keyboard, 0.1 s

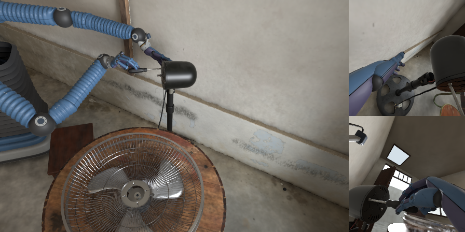R -165 779 1066, 88 24 -41, 4 -90 -44, 16, tips 16 25 144, 24 53 142, 7 60 142, -9 35 58. L -55 853 1152, 15 49 -86, -80 -45 -40, 5, tips 62 -120 84, 26 -137 132, -5 -143 138, -21 -132 135. Camera 1616, 3 73 68, 100 -5 0

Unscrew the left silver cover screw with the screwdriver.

R> f1 k4 l1 x15
